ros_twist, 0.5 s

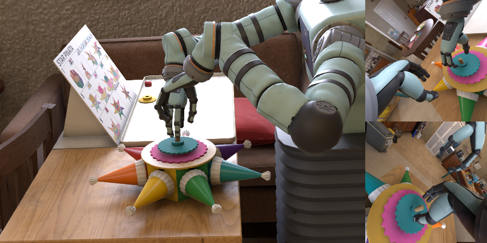R 428 170 150, 1 1 -100, 17 99 1, 43, tips 12 11 105, 18 66 105, 3 67 105. L 413 281 223, 0 0 -100, -97 25 0, 36, tips 13 -15 105, 18 -64 105, 3 -64 105. Base. Camera 296 1504 716, 8 -92 -38, -100 -6 -7

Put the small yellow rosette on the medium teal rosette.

right_twist: {linear: {x: 0.059, y: -0.200, z: 0.017}, angular: {x: 0.00, y: 0.02, z: -0.13}}
right_gripper: {position: 0.049}
right_thumb: {thumb_x: 0.000, thumb_y: 0.000, thumb_z: 0.000}
right_index: {index_x: 0.000, index_y: 0.000, index_z: 0.000}
right_middle: {middle_x: 0.002, middle_y: 0.000, middle_z: 0.000}
left_twist: {linear: {x: 0.000, y: -0.001, z: 0.000}, angular: {x: 0.00, y: 0.00, z: 0.00}}
left_gripper: {position: 0.036}
left_thumb: {thumb_x: 0.000, thumb_y: 0.000, thumb_z: 0.000}
left_index: {index_x: 0.000, index_y: 0.000, index_z: 0.000}
left_middle: {middle_x: 0.000, middle_y: 0.000, middle_z: 0.000}
cmd_vel: {linear: {x: 0.000, y: 0.000}, angular: {z: 0.000}}
